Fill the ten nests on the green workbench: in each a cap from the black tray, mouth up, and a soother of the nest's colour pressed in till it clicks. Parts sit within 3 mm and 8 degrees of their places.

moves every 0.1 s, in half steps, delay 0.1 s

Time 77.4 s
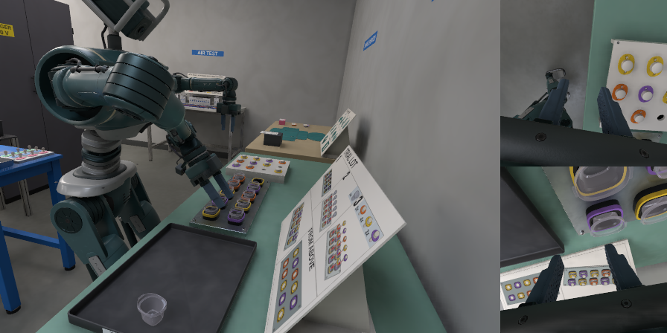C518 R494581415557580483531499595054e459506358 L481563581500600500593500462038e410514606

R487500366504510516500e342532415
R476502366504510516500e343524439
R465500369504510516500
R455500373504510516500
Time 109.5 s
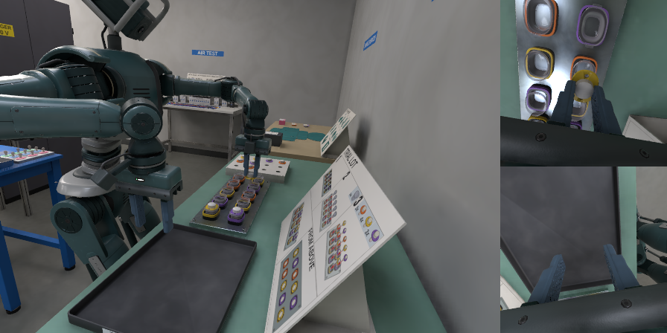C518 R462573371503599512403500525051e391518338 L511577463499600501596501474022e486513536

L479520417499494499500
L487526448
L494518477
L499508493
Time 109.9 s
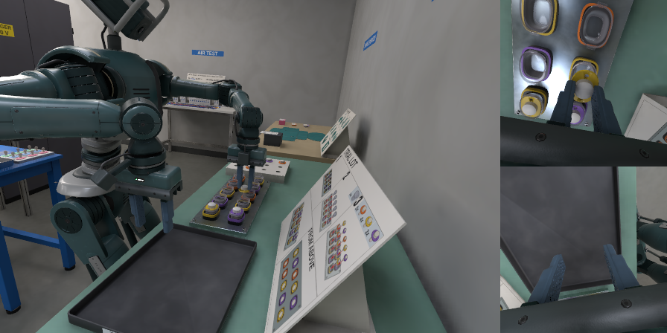C518 R462573371503599513403500525051e391518338 L507582448500600500597500477022e486515519

L500500500
hold
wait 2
L501518499
L501534499500502500500
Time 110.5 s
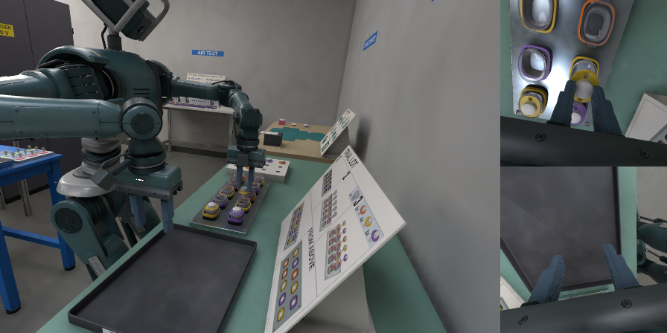C518 R462573371503599513403500525051e390518338 L507582448500600500597500477022e486516518

L499538499
L499530499500502500500
L500522500
L500516500
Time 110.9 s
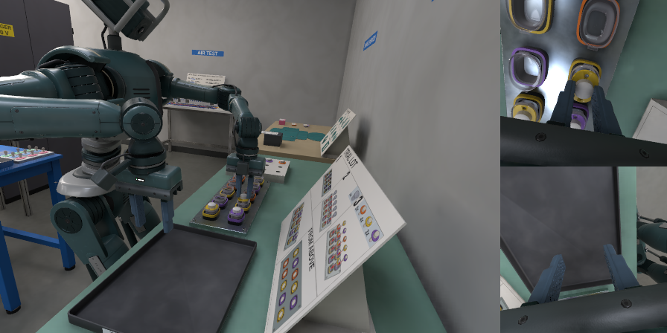C518 R462573371503599513403500525051e390518338 L507588447500600500597500476022e486520517

L500516500
L500516500
L500520500
L500524500
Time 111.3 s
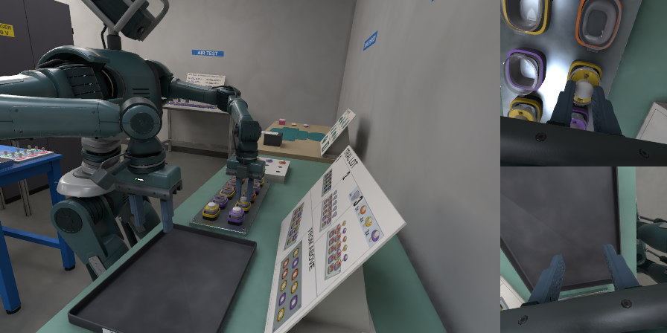C518 R461573371504599513403500525051e390518338 L507591447500600500597500476022e485521517

hold
L500520500
L500504500
L501488501
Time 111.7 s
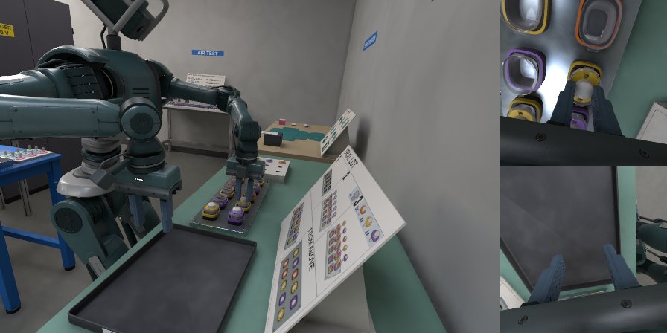C518 R461573371504599512403500525051e390518338 L507591447501600500597500476022e485521517

L501486501
L500488500
hold
hold
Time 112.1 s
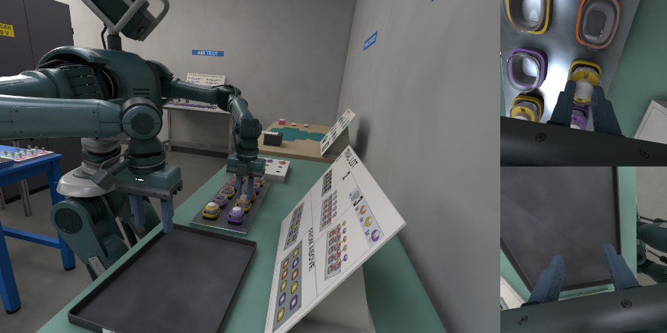C518 R462573371503599513403500525051e390518338 L507589447500600500597500476022e486520517

L500508500
L499516501500500500510
hold
L500504500
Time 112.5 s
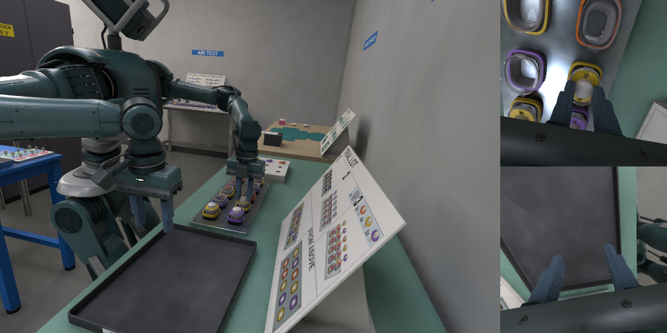C518 R462573371503599513403500525051e390518338 L507591447500600500597500476028e485521517

hold
hold
L500498500
L500492500
L500476500
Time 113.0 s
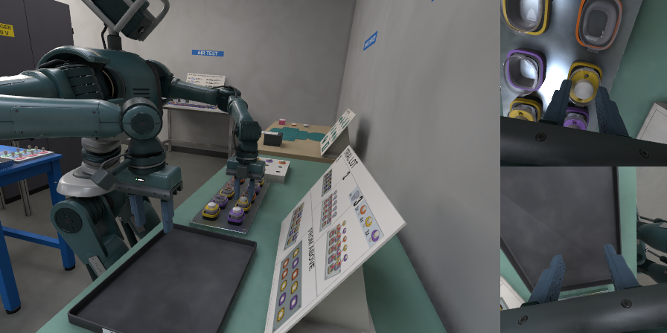C518 R462573371503599513403500525051e390518338 L507591447500600500597500476032e485521517

L500464506
L504460535500498500500
L509464571500496500500
L510476600500494500500
